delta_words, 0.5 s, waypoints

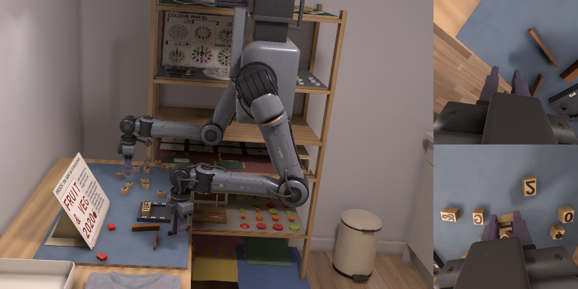R -329 847 1974, 0 100 0, -15 0 99, 27. L -68 837 1453, 0 100 0, -61 0 79, 26. Base. Camera 920, 3 33 94, 100 -8 0

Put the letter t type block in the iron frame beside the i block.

R right 44 up 10 near 121 ccw 30 close 8 L right 0 B500500500
